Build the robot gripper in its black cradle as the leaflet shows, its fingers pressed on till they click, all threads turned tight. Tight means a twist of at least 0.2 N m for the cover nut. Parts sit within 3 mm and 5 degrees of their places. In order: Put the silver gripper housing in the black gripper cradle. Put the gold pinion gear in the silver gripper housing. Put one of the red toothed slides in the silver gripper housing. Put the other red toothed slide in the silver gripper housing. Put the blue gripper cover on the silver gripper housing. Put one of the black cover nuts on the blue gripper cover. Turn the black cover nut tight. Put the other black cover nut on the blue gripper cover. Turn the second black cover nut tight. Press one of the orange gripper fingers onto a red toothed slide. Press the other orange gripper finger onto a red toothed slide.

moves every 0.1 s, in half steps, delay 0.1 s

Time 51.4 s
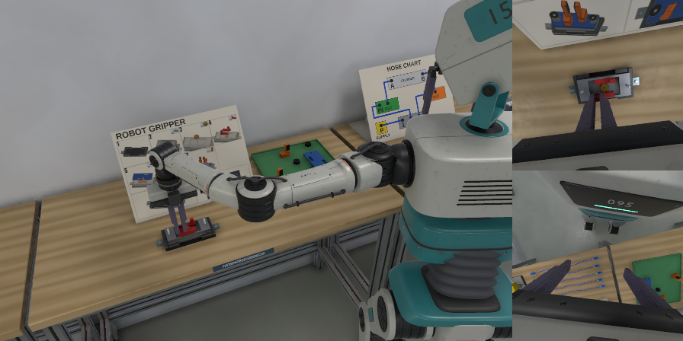C537 R634642502500600500400500502128e707591495 L434708460500600500593500536011e494642415

L500512500
L500510500
L500508500
hold
hold
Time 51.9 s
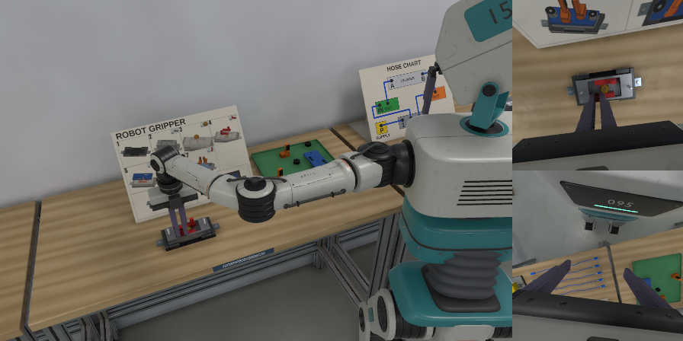C537 R634642502500600500400500502128e707591495 L434711460500600500593500536011e494642415

L500502500500500500510
hold
hold
hold
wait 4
L500474502e500502500
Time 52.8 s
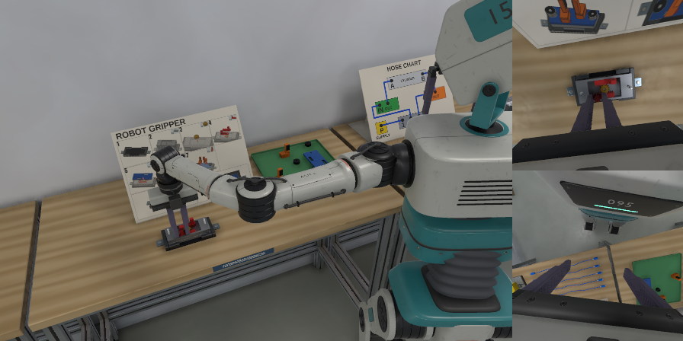C537 R634642502500600500400500502128e707591495 L435711460500600500593500536021e495642415

L507450507500500500540e500500502
L537444529500500498540
L564450552500500498540
L583470569500500500540
L593492577500500500540
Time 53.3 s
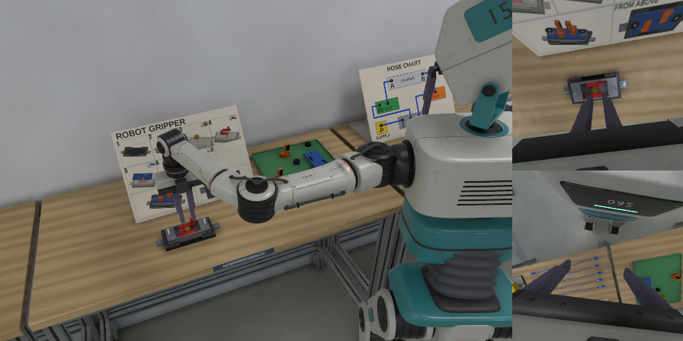C537 R634642502500600500400500502128e707591495 L444699469500600500593500536042e495641413

L596502580e493504516
L598502582e488506529
L598500582e487504535
L598500580e484502544
L598502582
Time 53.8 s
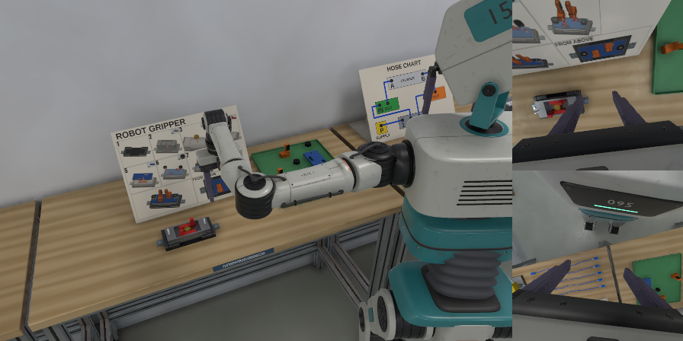C537 R634642502500600500400500502128e707591495 L469698489499600500593501536071e493641418

L596502582
L596500580
L598500580
L598500580
L596500580
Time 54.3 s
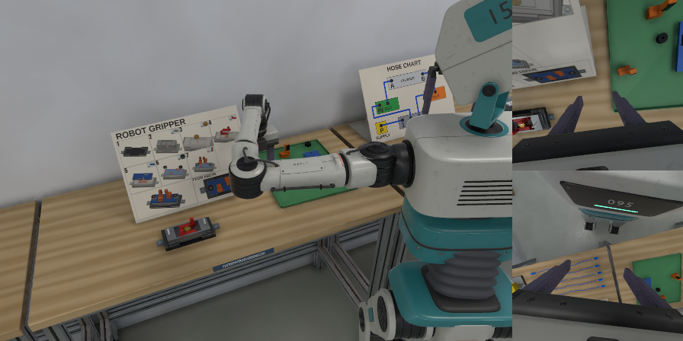C537 R634642502500600500400500502128e707591495 L499699513499600500593501536071e489641442

L596500580
L596500580
L596500580e522502610
L596500580e533498610
L596500580500502500500e540498606
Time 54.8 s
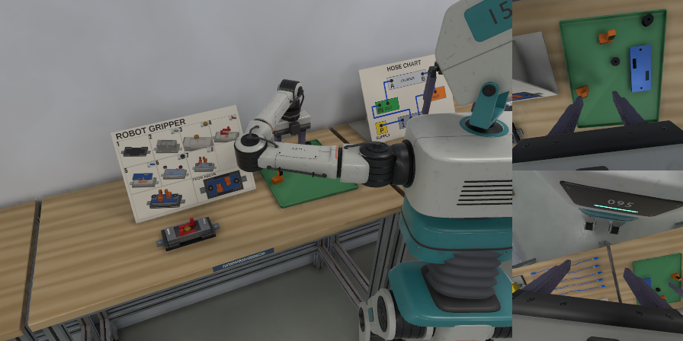C537 R634642502500600500400500502128e707590495 L523699534500600500593501536071e492643466

L592504579e549502600
L579522568e547506578
L559544551
L532556528
L510552510
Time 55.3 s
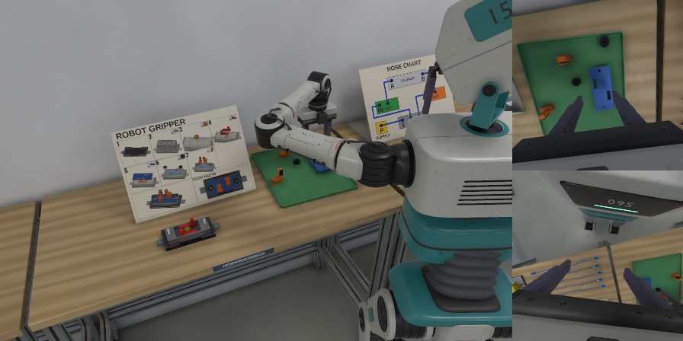C537 R634642502500600500400500502128e707591495 L547704553499600499594501535071e505644492

L500532500
hold
hold
hold
hold
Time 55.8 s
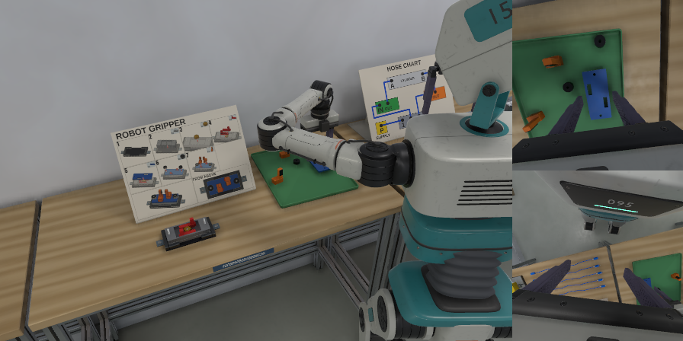C537 R634642502500600500400500502128e707591495 L548711554500600500594501535071e506646492

L500514500
L500526500
L500522500
L500510500
hold
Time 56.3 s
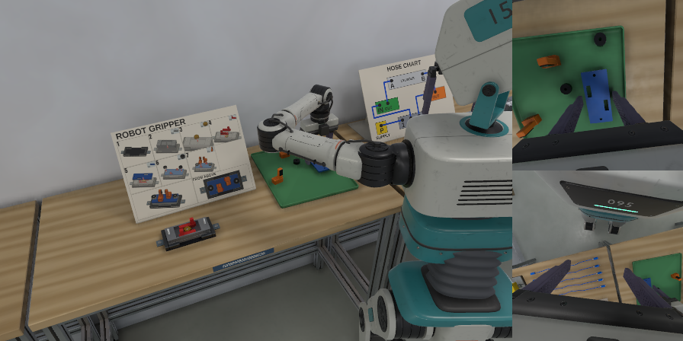C537 R634642502500600500400500502128e707591495 L548715554500600500594500535071e506648492

hold
L500500500502500500477
hold
hold
hold
hold
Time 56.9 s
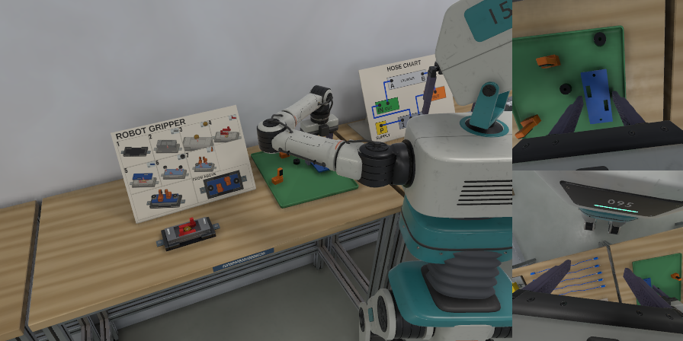C537 R634642502500600500400500502128e707591495 L548715554500600501594500535058e506648492

hold
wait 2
L500476498
L495448495498498500500
L477426478500490500500
L456422456500480500500
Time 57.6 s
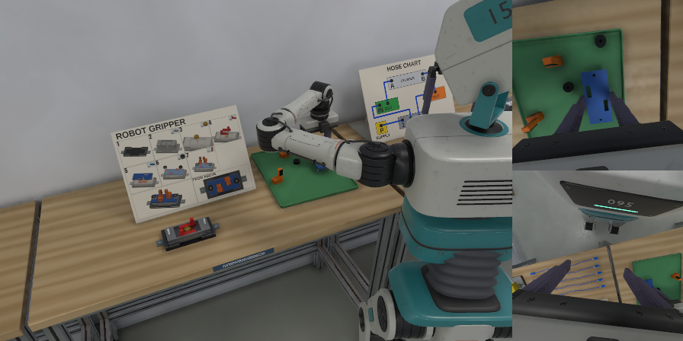C537 R634642502500600500400500502128e707591495 L548710554500600500593500536057e505646492

L435446434500472498500
L420478418498466498500
L413496414498462500500
L409500414498462500500
L407500417498462500500
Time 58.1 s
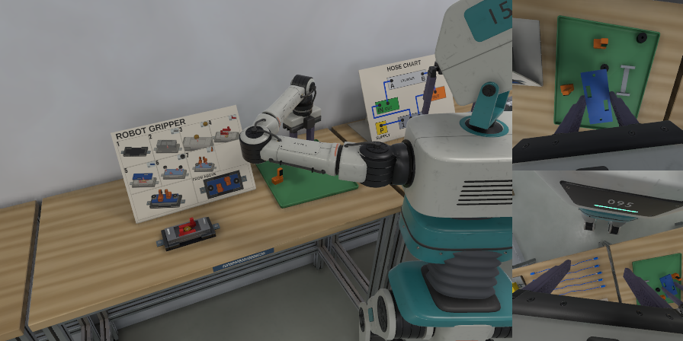C537 R634642502500600500400500502128e707591495 L529698535500600501580500560057e493643470

L408500419498460500500
L406500419498460500500
L404500422498460500500
L403500424498460500500e504502409
L403500424500460500500e510506418
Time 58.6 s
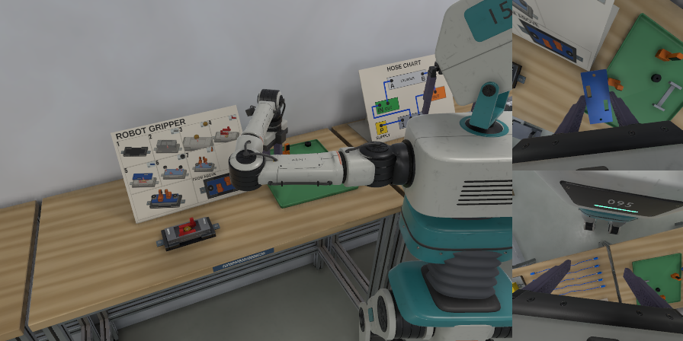C537 R634642502500600500400500502128e707591495 L502698513500600500551500586057e489641439

L403500426500460500500e514502428
L402498428498462500500e514498440
L400500429498462502500e514500450
L398500429498460502500e514500458
L398500429500460502500e509498474
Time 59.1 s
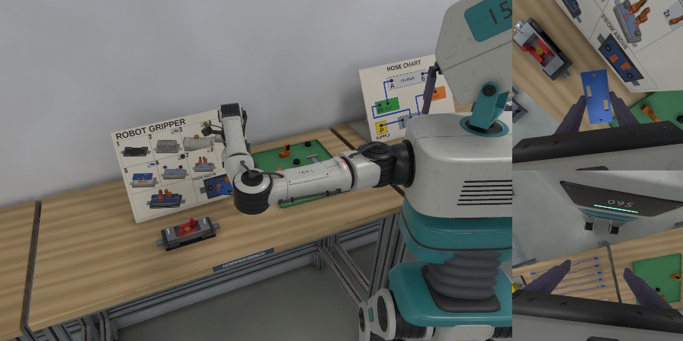C537 R634642502500600500400500502128e707591495 L475698492501600500515500599057e493642420

L398498431500460502500e507496482
L398498431498460502500e503494493
L400500433498460502500e498500502
L415506442498466502500
L435514454498474502500
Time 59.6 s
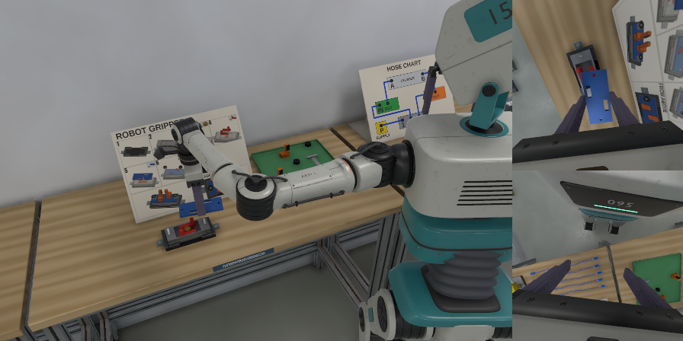C537 R634642502500600500400500502128e707590495 L446698473501600500476500597057e494641416

L465520477498486502500
L489522496
L499520504
L500516502
hold
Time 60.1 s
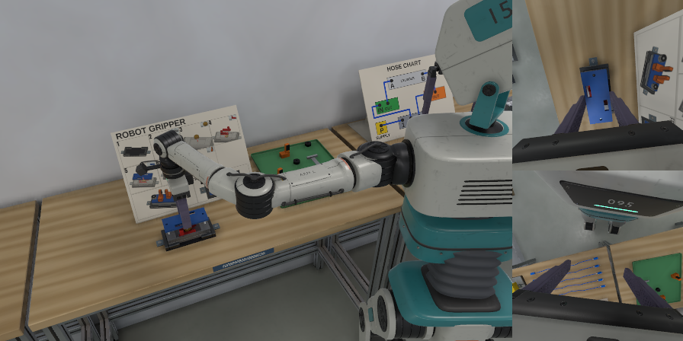C537 R634642502500600500400500502128e707590495 L437703466500600499464501593057e494641417

hold
L502500502
hold
hold
hold
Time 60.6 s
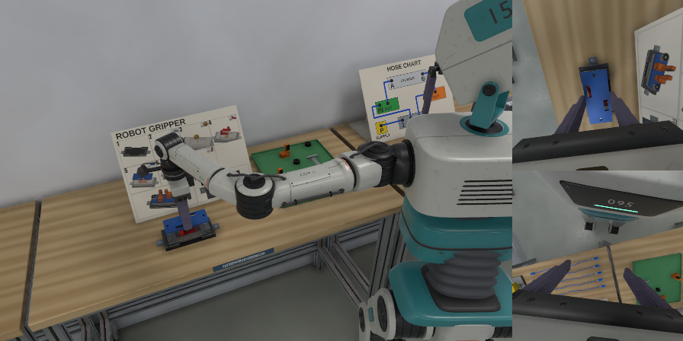C537 R634642502500600500400500502128e707590495 L437705466500600500464500593057e494641417

L500500500
L500506500
L500510500
L500510500
L500510500
L500510500
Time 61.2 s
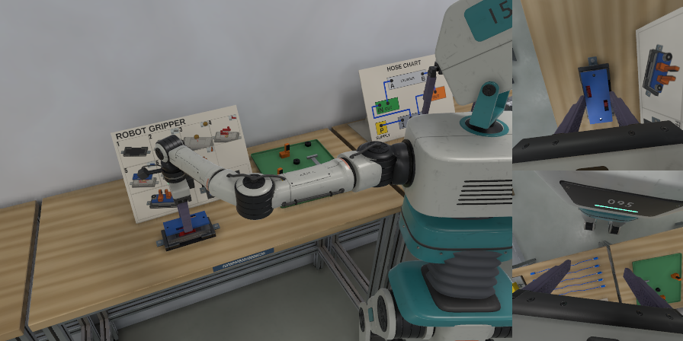C537 R634642502500600500400500502128e707590495 L437707466500600500464500593057e494642417

L500510500
L500510500
L500510500
L500510500
L500510500
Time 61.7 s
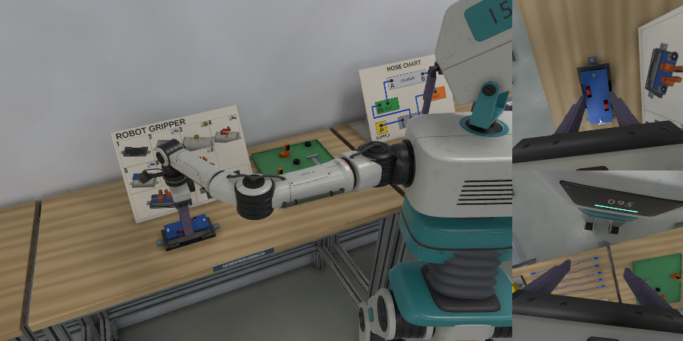C537 R634642502500600500400500502128e707590495 L437710466500600500464500593057e494642417

L500510500
L500506500
hold
L500502500
hold
hold
L500502500500500500510
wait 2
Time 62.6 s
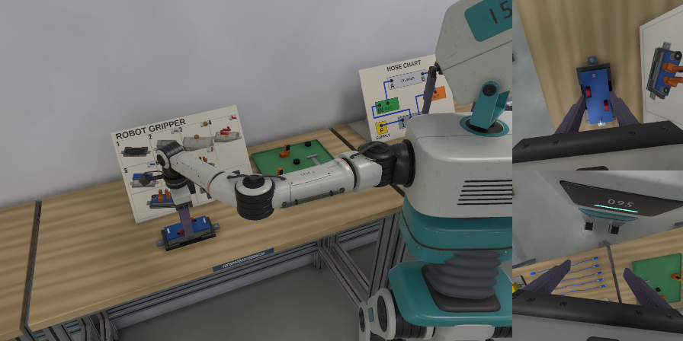C537 R634642502500600500400500502128e707590495 L437712466500600500464500593057e494642417

L500502500
hold
hold
L502476502
L509452506500502500469e503496495
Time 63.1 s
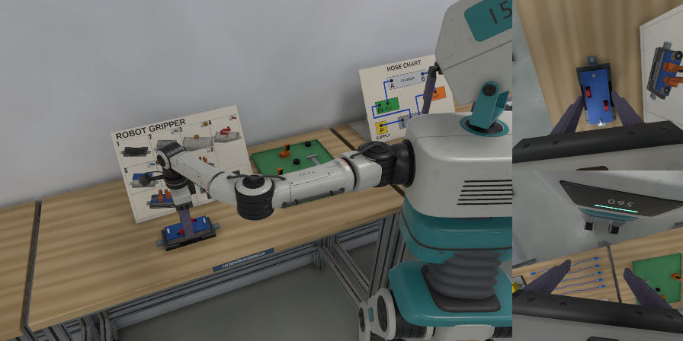C537 R634642502500600500400500502128e707590495 L438711466500600500464500593067e494642417

L537444523500506500500e504498491
L566448544500510500500e502500491
L585468558500512500500
L596490568500514498500
L598500572500514498500
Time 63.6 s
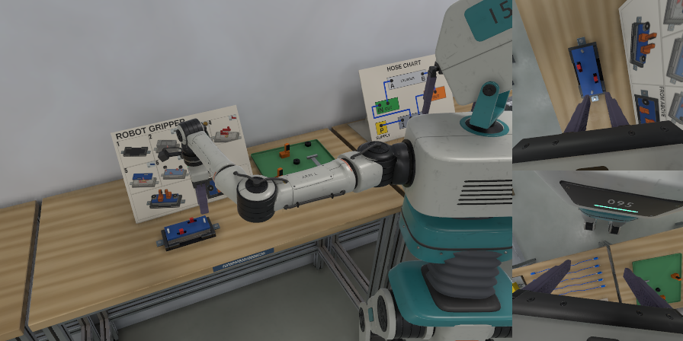C537 R634642502500600500400500502128e707590495 L453699477499600500472500596036e495641414

L599502574500514498500e491502524
L599502576500514498500e487506535
L596500578502514498500e484506550
L592500581502514498500
L591500584500514498500
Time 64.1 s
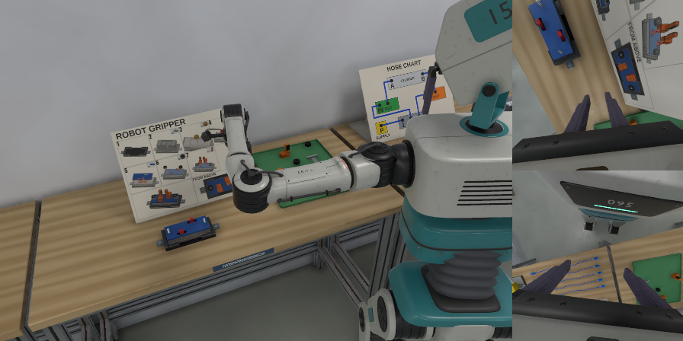C537 R634642502500600500400500502128e707591495 L480699498499600500485500599036e492642422

L587500584500514498500
L583502587500514498500
L580500592502514498500
L576500595502514500500
L575500595502512500500
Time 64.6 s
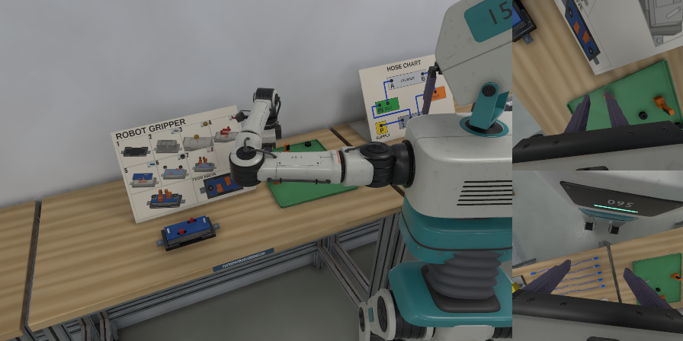C537 R634642502500600500400500502128e707591495 L504699523500600500499500600036e489642447

L573500597502512500500
Re502500500 L569500598502512500500e532498608
L569504596500512500500e539496602
L558522582502510500500e537502582
L543544561502508500500
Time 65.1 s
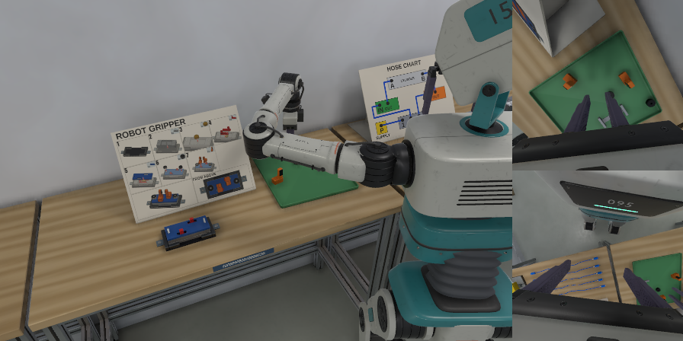C537 R634642502500600500400500502128e707590495 L524700549500600499511501599036e497642478

L523552534502506500500
L507550513
L498530502
hold
hold
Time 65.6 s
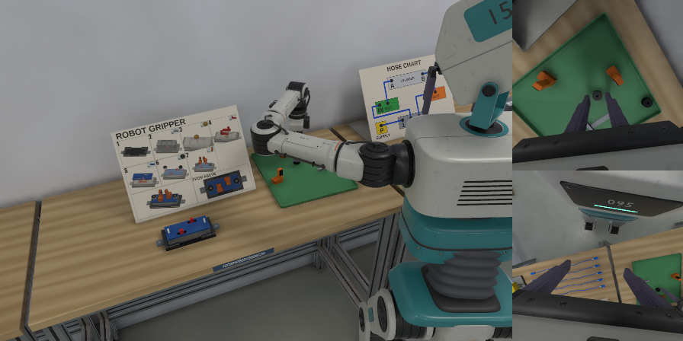C537 R634642502500600500400500502128e707591495 L529711556500600500514500599036e501646486

hold
hold
hold
L500514500
L500526500
L500526500
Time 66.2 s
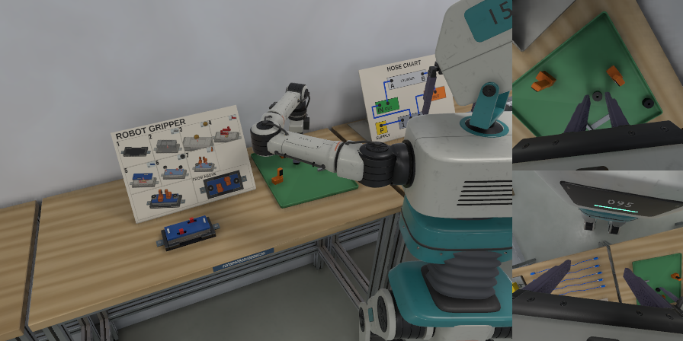C537 R634642502500600500400500502128e707591495 L528713556500600500514500599036e501646486

L500518500
L500512500
L500508500
hold
hold
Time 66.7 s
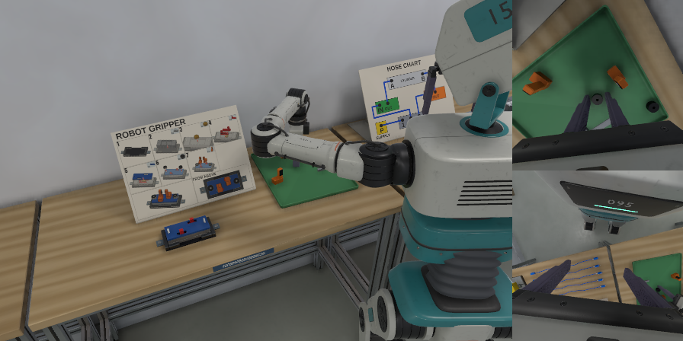C537 R634642502500600500400500502128e707591495 L528717556500600500514500599036e501648486

L500500500500500500480
hold
hold
hold
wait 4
L500474500
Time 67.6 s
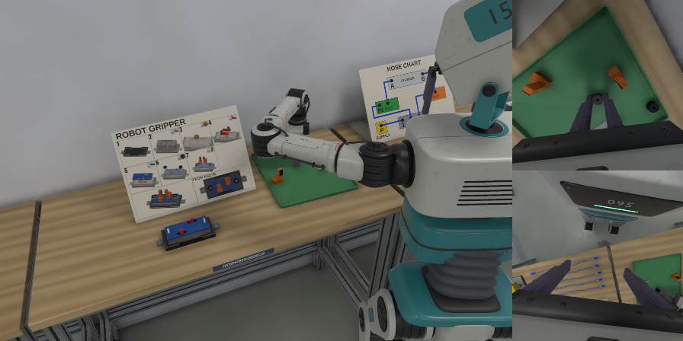C537 R634642502500600500400500502128e707591495 L528717556500600500514500599025e501648486

L497444496500498500500
L482420481500488500500
L463414461500478500500
L442440434500464500500
L424472416498452500500
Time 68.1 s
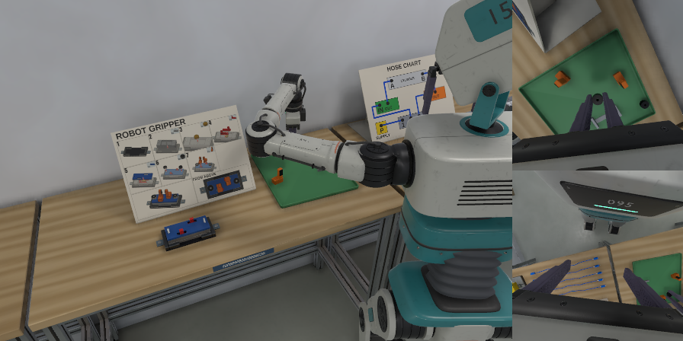C537 R634642502500600500400500502128e707591495 L520699547500600501496499600025e496643476

L416492409498448498500
L416500407498448498500
L416500407498446500500
L416500407498446500500
L416500407498448500500
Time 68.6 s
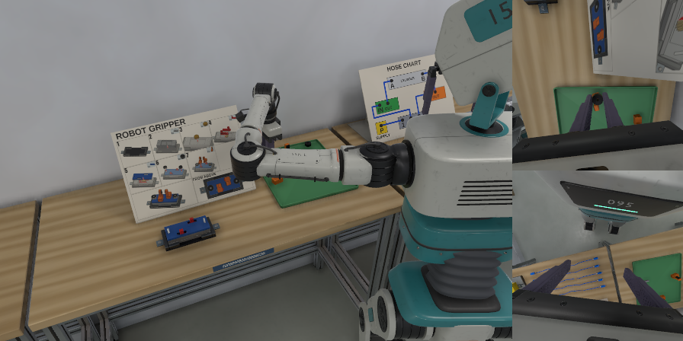C537 R634642502500600500400500502128e707591495 L499698524500600501452499588025e489642453

L416500407498448500500e502500410
L416500407498448500500e507504415
L416500409500446500500e513502422
L416502407500446500500e516498429
L414502407498448500500e518498437
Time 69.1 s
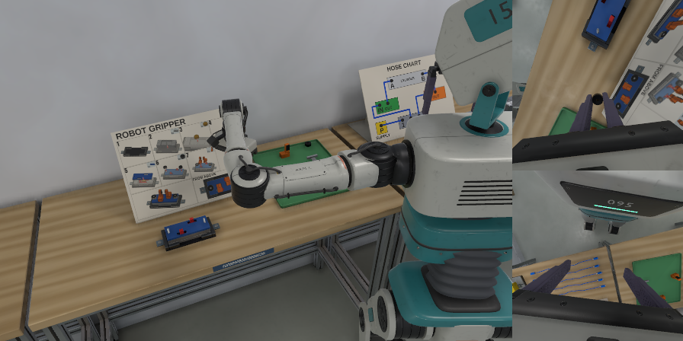C537 R634642502500600500400500502128e707590495 L475698498500600501415500552025e491642427

L414500409498448500500e516502450
L416500411498448500500e516502458
L427506421498456502500e514500467
L442512436498464502500e509502476
L468520466498480502500e505504487
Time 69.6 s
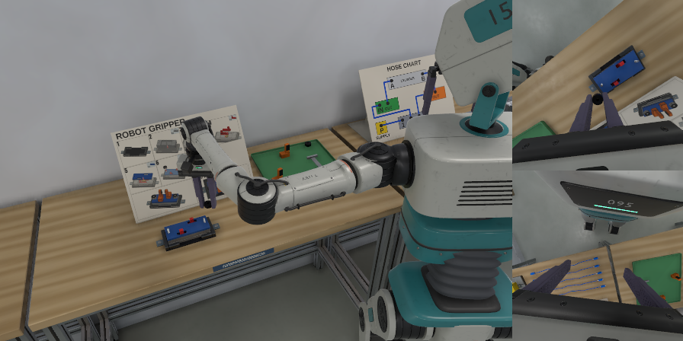C537 R634642502500600500400500502128e707591495 L453699474500600500400500508025e495642413

L490524490e503500493
L500522500500500500500
L500516502
L500510500
hold
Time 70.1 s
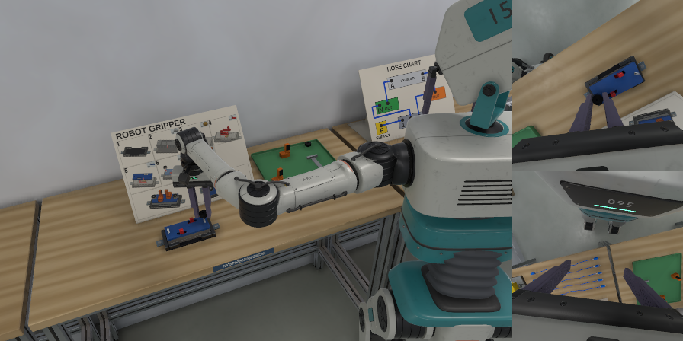C537 R634642502500600500400500502128e707590495 L450704471500600500400500502025e496642412

hold
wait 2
L500502500
L500506500
L500510500
L502510498
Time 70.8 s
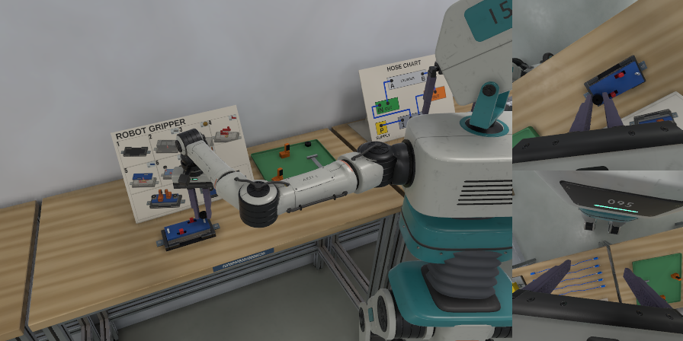C537 R634642502500600500400500502128e707590495 L450706471500600500400500502025e496643412

L502510498
L500510500
L500510502
L500510500
L500508500
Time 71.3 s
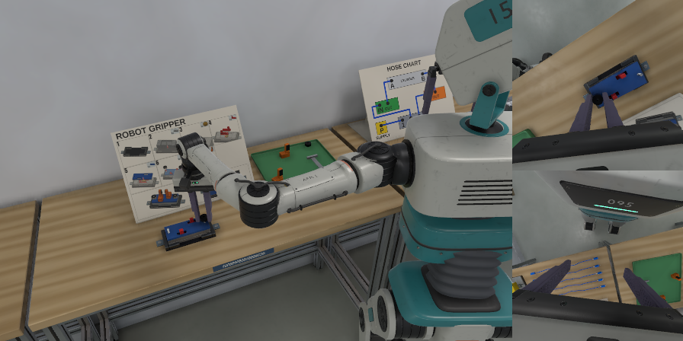C537 R634642502500600500400500502128e707590495 L451708471500600500400500502025e496643411

hold
hold
L500502500500550500500
L500502500500600500500e500502500
L498502500500614500500
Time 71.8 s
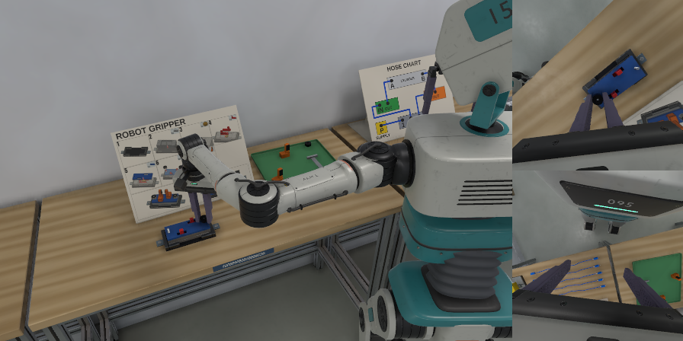C537 R634642502500600500400500502128e707590495 L451709471500600500404500528025e496642411

L498502502500616502500e500502498
L498502502500616502500
L498502502500616500500e500500498
L498502502500616500500
L500502502500616500500e500502498
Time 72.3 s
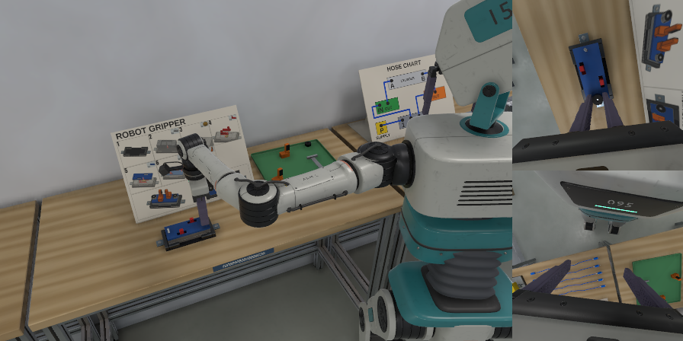C537 R634642502500600500400500502128e707591495 L450709471500600500483500599025e496642412

L500502502502616500500
L500502502502616500500e500502498
L500502502500616500500
L500502502500616500500e500502498
L500502502502616500500
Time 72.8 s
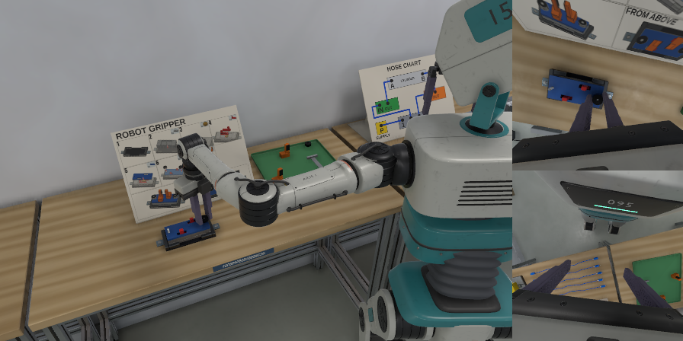C537 R634642502500600500400500502128e707591495 L451709471500600500582500558025e496642412

L500502502500616500500e500502498
L500502502500616500500
L502502502500616500500e500502498
L502502502500614500500
L502502502500616500500e500500498
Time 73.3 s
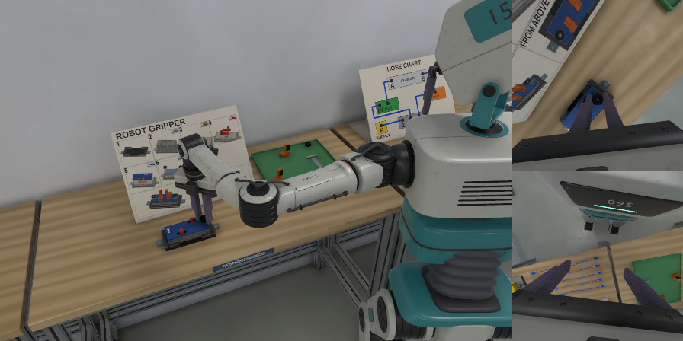C537 R634642502500600500400500502128e707591495 L451709471499600500588500452025e496643411

L502502500500616500500
L502502500500616498500e500502498
L502502500500616498500
L502502500500616500500e500502498
L500502500500616500500
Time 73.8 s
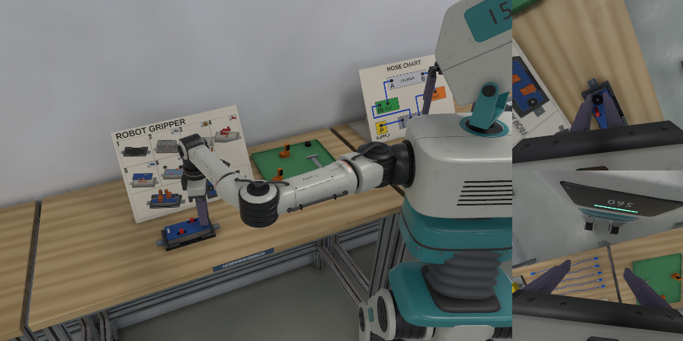C537 R634642502500600500400500502128e707591495 L451709471499600500495500400025e496642411

L500502500500608498510e498502500
L500502500500566500506
L500502500500522500500
hold
hold
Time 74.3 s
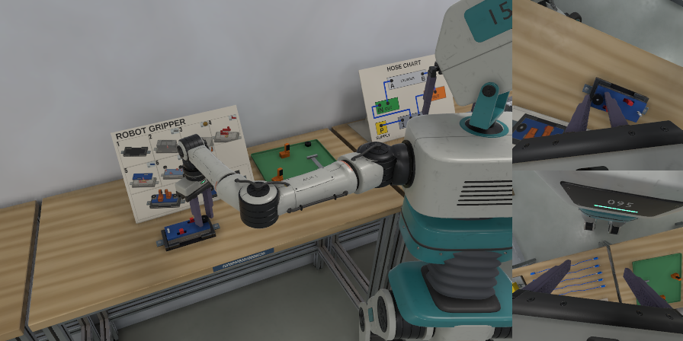C537 R634642502500600500400500502128e707591495 L451709471500600500436500423031e496643411

hold
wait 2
L500500500500450500500
L500500500500400500500e500500498
L500498500500386500500
L500500500500384500500e500502498
